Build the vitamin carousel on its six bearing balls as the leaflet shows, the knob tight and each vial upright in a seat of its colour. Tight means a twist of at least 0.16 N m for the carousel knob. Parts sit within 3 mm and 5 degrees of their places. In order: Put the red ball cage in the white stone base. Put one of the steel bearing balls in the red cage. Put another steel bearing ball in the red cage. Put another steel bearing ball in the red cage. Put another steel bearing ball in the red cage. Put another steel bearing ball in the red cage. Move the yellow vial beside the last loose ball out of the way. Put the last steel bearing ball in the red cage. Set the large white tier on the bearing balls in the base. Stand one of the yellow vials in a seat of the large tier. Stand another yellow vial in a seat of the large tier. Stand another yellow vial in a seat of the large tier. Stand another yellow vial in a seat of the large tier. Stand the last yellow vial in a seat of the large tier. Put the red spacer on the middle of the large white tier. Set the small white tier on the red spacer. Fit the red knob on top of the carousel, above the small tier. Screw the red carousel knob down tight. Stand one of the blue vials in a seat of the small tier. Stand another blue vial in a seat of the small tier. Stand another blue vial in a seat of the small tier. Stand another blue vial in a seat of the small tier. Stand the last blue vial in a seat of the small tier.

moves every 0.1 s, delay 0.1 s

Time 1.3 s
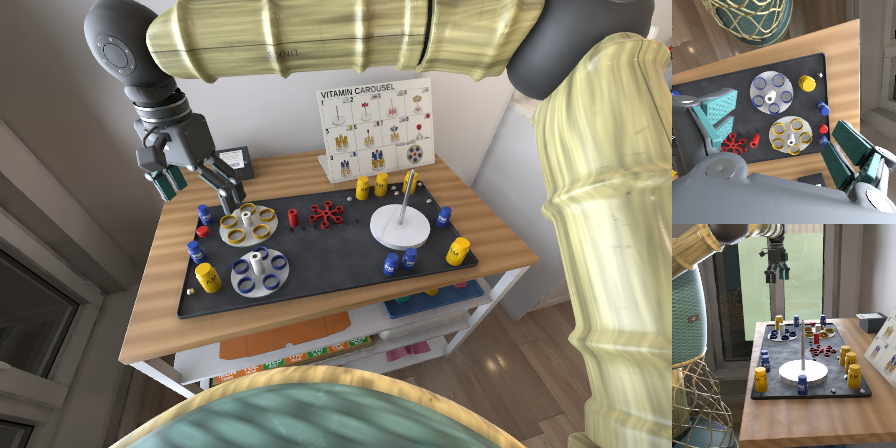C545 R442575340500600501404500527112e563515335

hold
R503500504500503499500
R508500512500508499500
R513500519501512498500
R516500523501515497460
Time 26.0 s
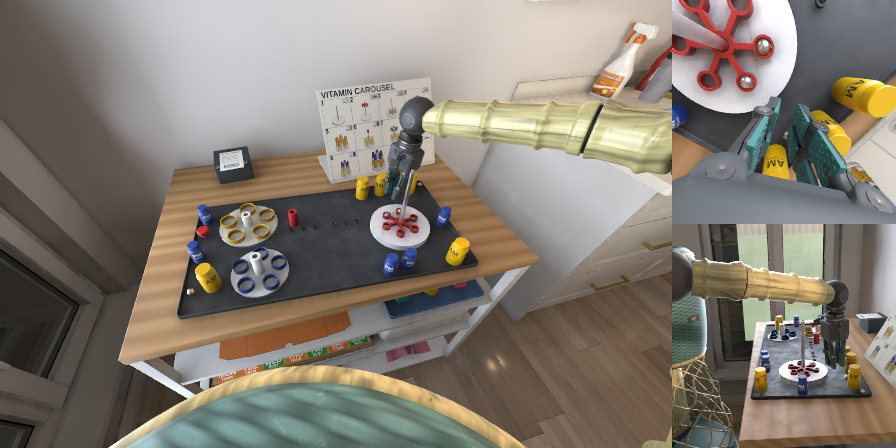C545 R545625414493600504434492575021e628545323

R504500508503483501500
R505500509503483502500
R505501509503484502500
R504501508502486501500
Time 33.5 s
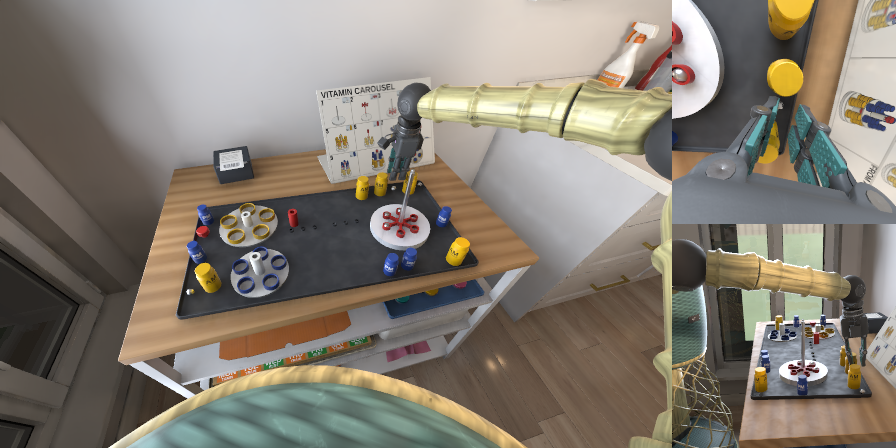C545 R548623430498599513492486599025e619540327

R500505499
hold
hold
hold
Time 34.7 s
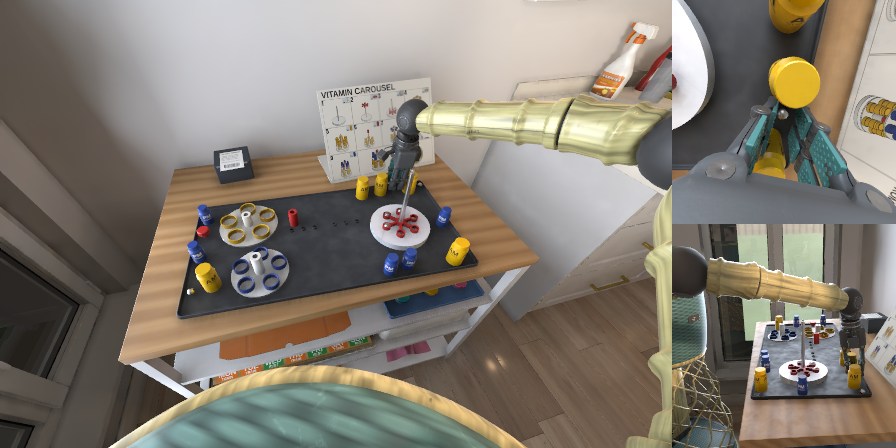C545 R548630430498599514493486599025e620544328

R499506500
R499508500
R500508500
R500505497
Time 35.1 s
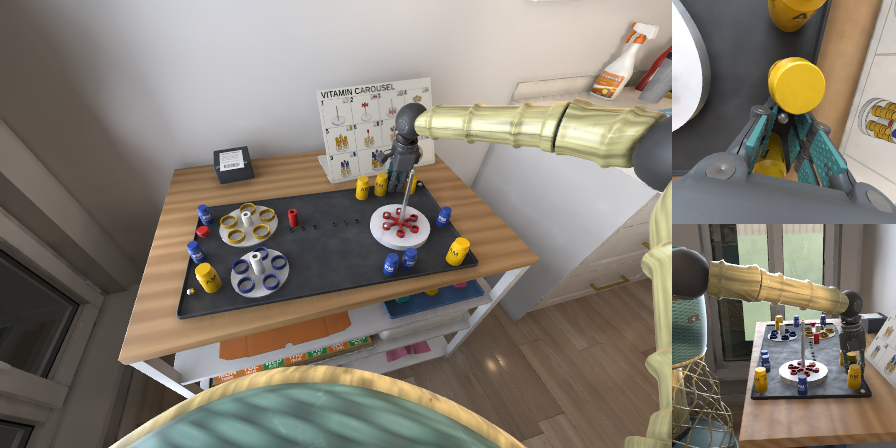C545 R548633430498599514493486599025e619545329

R500502495
R500500494
R500500493
R500501493
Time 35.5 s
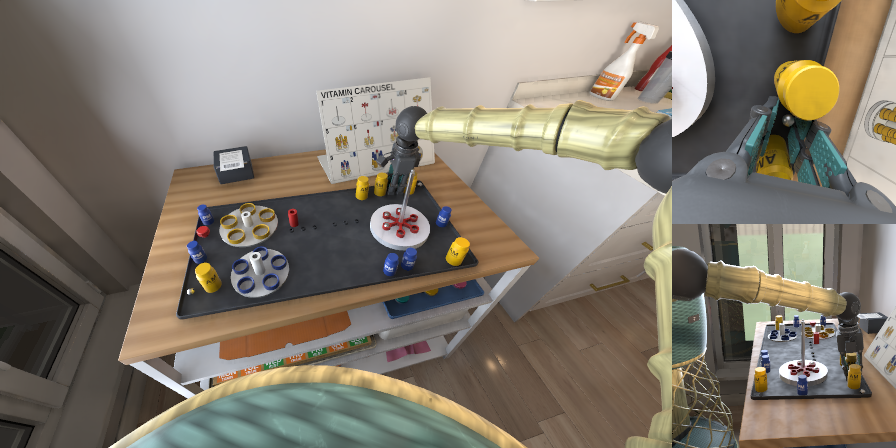C545 R548634428498599514493486599025e620545328

R500501494
R500501494
R500500494
R501500496
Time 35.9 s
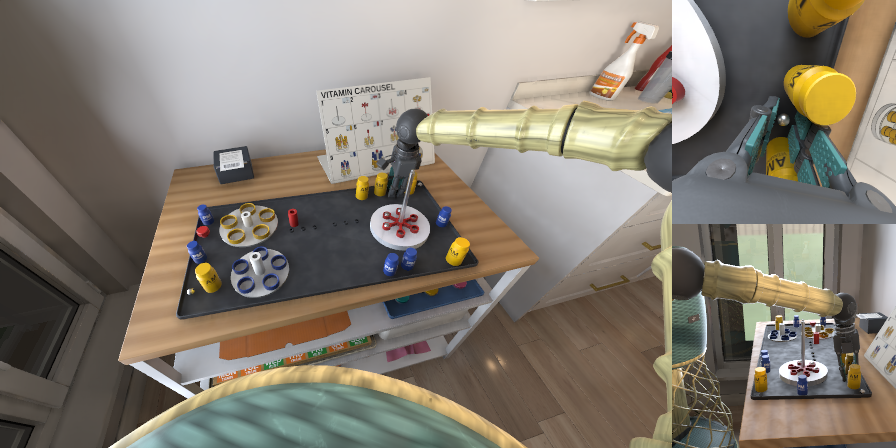C545 R548634425498599514492486599025e623544327

hold
hold
R499500500500500500476
hold
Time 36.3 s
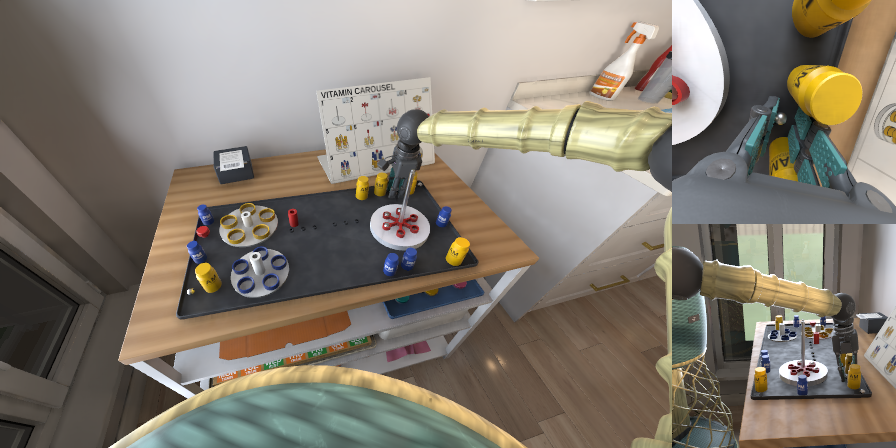C545 R549634424498599514493486599024e623544326

hold
hold
hold
hold
R500484500500501500500
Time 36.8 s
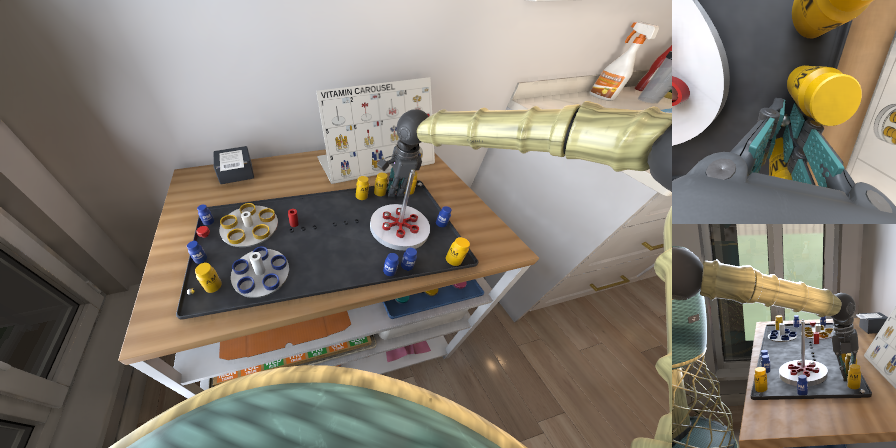C545 R548634424498599514493486599011e623544326

R500467500499502500500
R502454496498504500500
R505453491498507500500
R512463478497508500500
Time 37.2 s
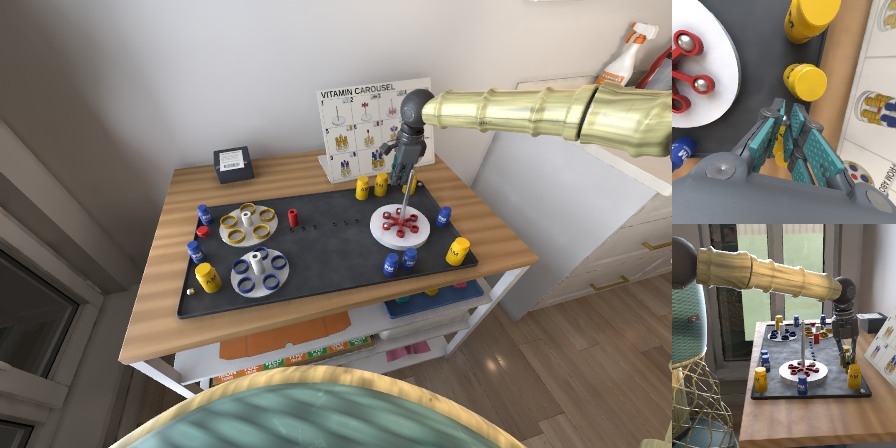C545 R549620423498599513497487599011e623538324

R519477463496508500500
R524489456496508500500
R525496453496507500500e534494469
R522500451497507500500e533496468
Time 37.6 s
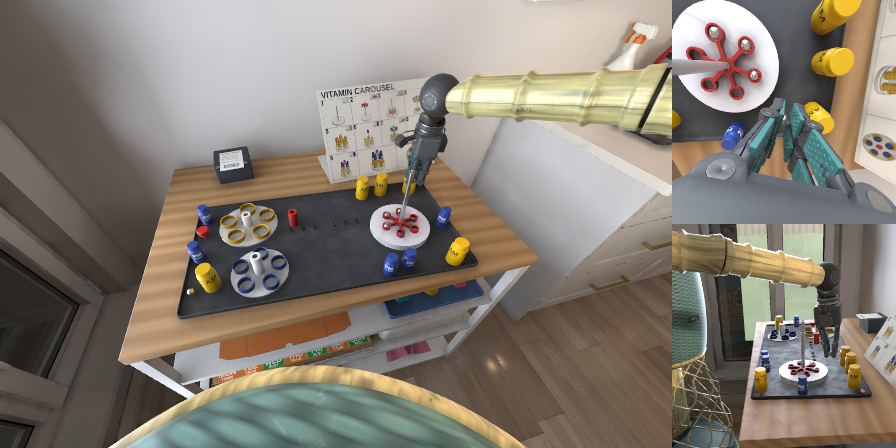C545 R558611407500600509510491599011e632529314

R517501450497507501500
R509500449496507501500
R500502451496507500500
R484511465496507500500
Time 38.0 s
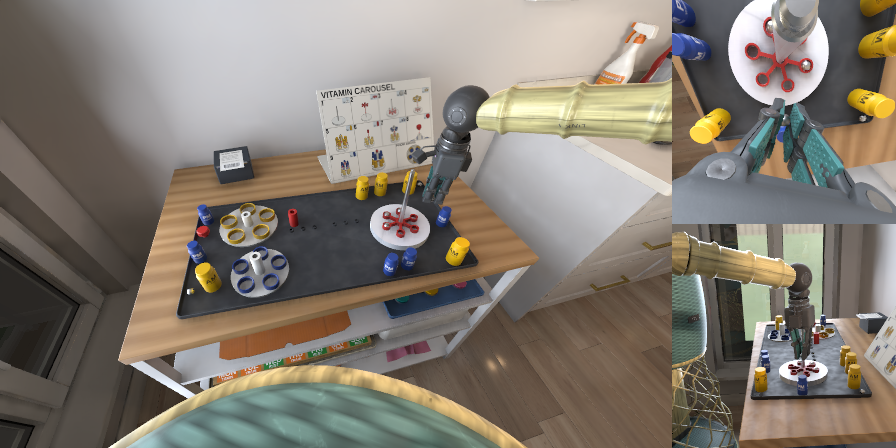C545 R564611385499600506520494598011e646527300

R473520482496507500500
R479526494496506500500
R491525498498505500500
R499515498
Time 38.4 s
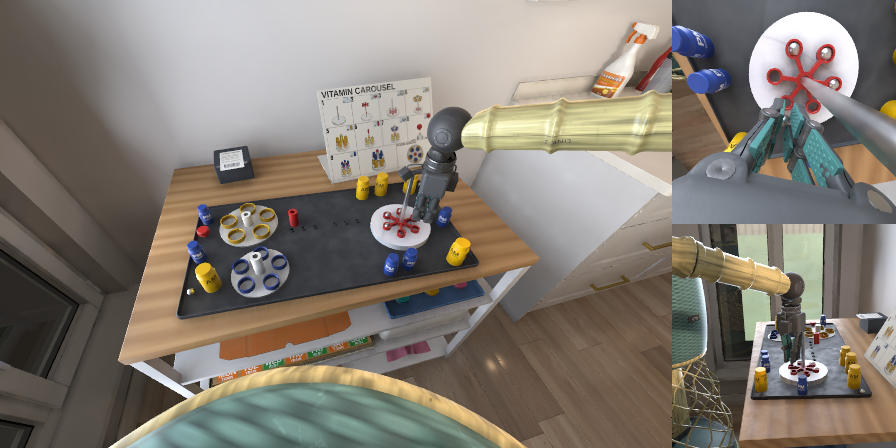C545 R557620378500600501530499595011e644526301

hold
hold
hold
hold
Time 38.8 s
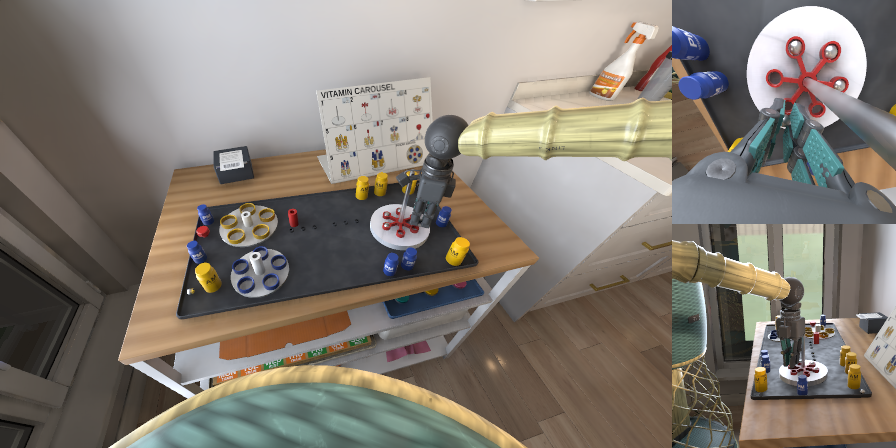C545 R557622378500600501531499595011e644528303

R496506503
R493513505501499500500
R495514504
R498511501
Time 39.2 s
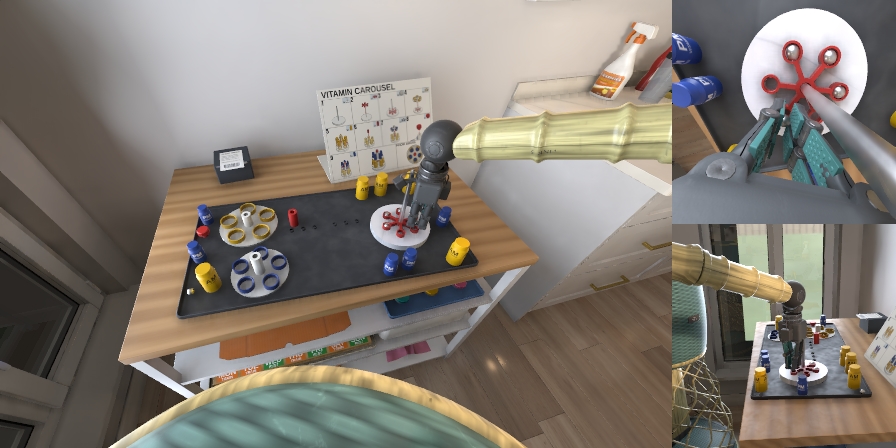C545 R555626379500600501530499595011e643529305

R499506500
hold
hold
hold
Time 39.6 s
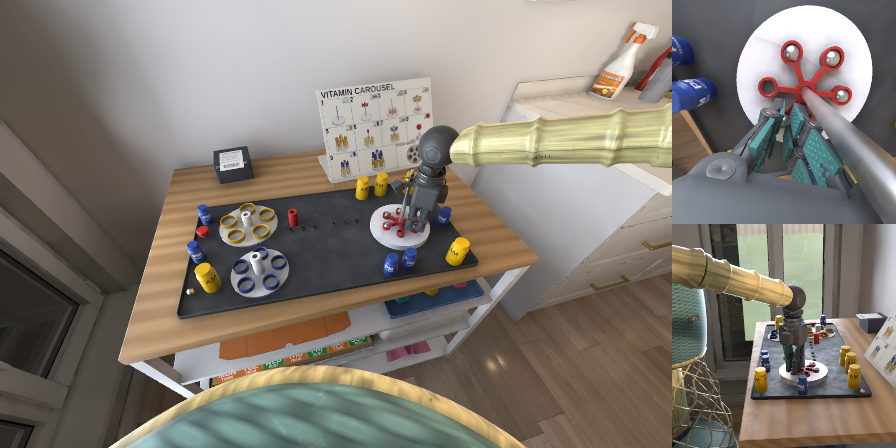C545 R554628379500600502530499595011e642530306

R500500500500500500510
R500500500
hold
hold
hold
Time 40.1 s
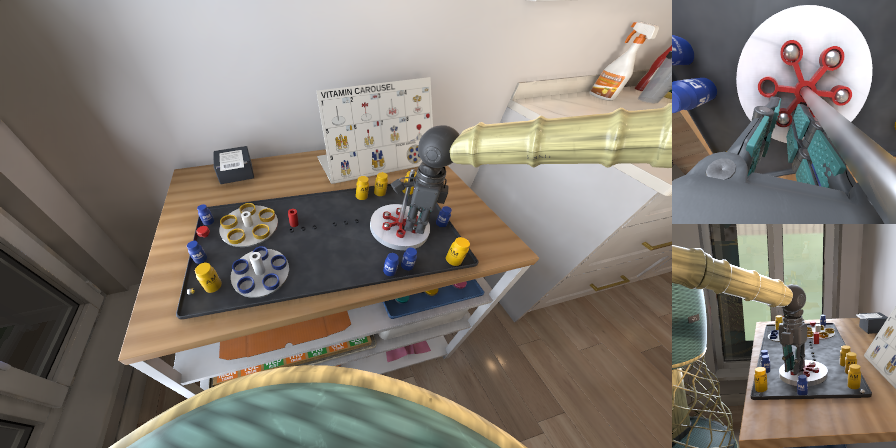C545 R555628379500600502530499595021e642530306

hold
hold
R500488489500499501500
R498475478500498501500
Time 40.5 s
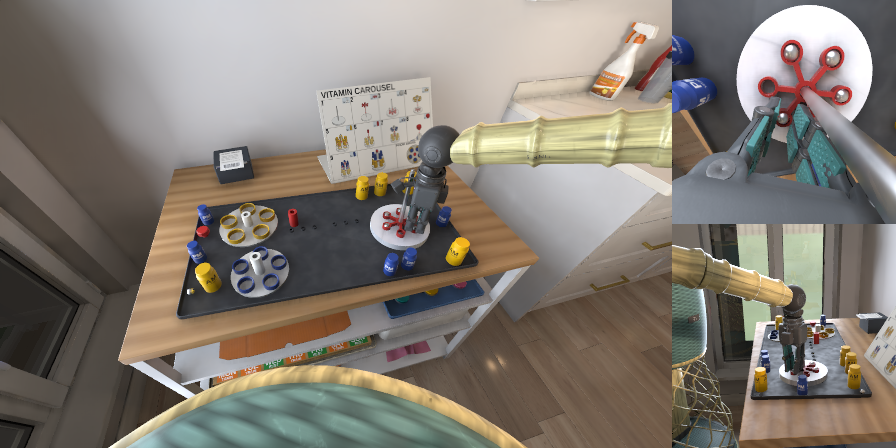C545 R555627379500600501530499595021e643529304

R491467470500497502500
R482465469500496503507
R471467475500496503500
R461468482499496503500
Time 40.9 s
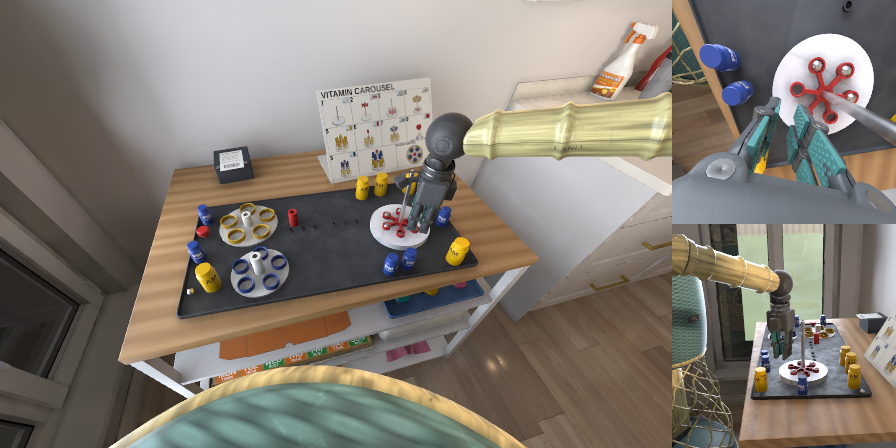C545 R551615368497600502526499597021e646524298

R453474487499495503500
R449482488499495503500e477491518
R448489487499496503500e474494522
R447495487500496503500
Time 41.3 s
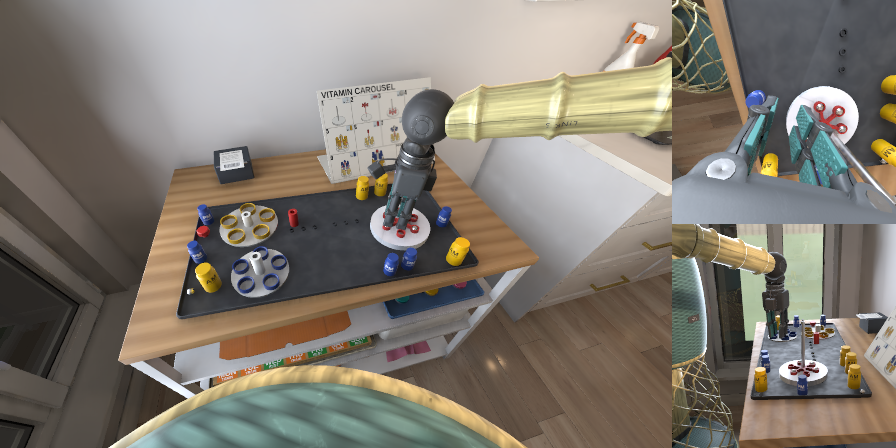C545 R529603360492600501519500598028e635516304

R446498487500495503500
R446499487500495503500
R447500487500496504500
R446500487500496504500
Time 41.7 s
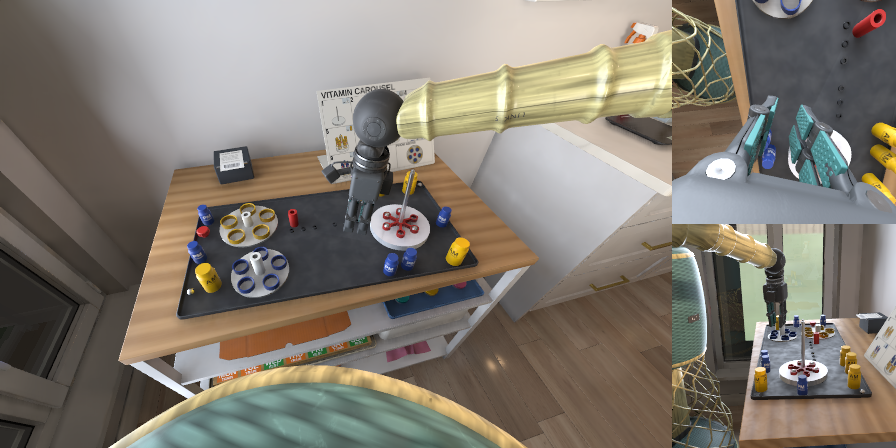C545 R509602354489599501512501599028e624514312

R446500488500496503500
R446500488500496503500
R447501487500496504500
R447500487500496504500
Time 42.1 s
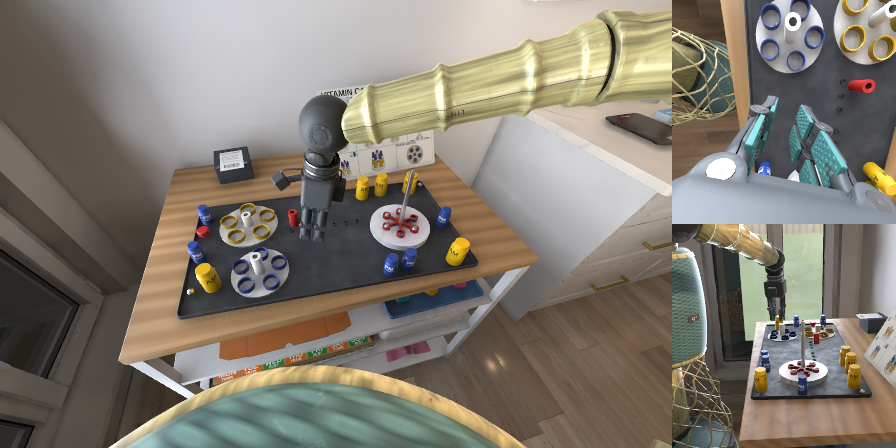C545 R482603348484599500505501600028e603513324

R446500487500496503500
R446500487500495503500
R447500487500496504500
R447500487500496504500
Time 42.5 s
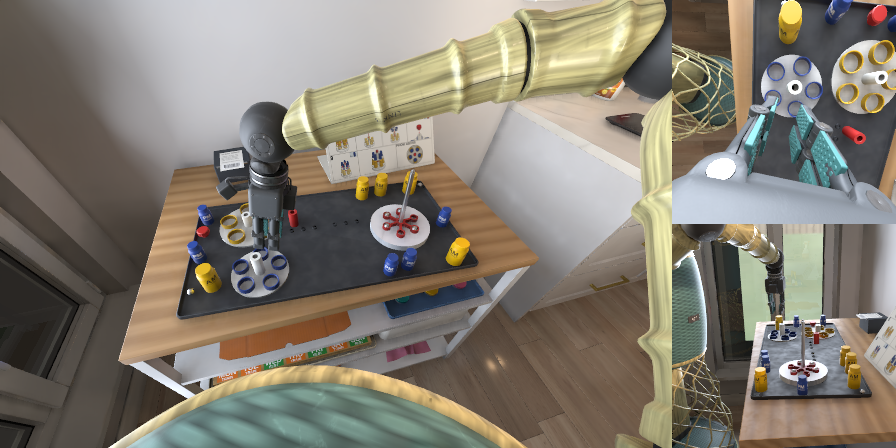C545 R462603342481598498499502600028e588513329

R446500487501496504500
R446500487501496504500
R446500487500496504500
R447502488500496503500
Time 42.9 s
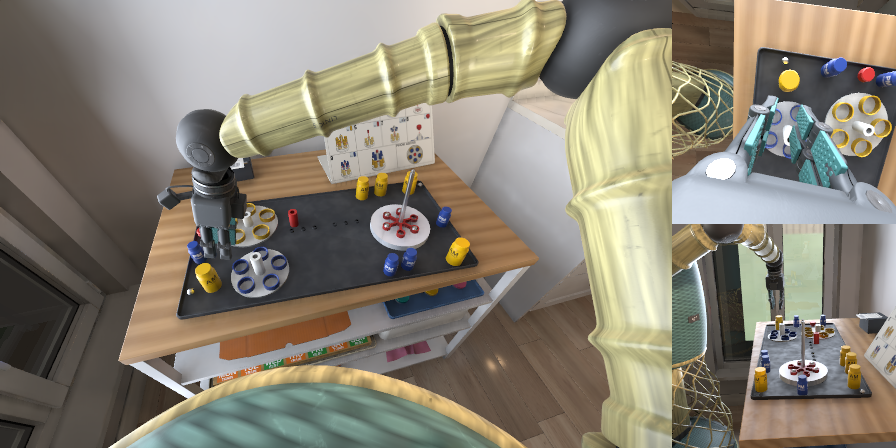C545 R435602335476597497492501600028e563516335

R450509489501495504500
R454519489501495504500e461515506
R468534493500495504500e470521508
R482545497500495504500e483526510
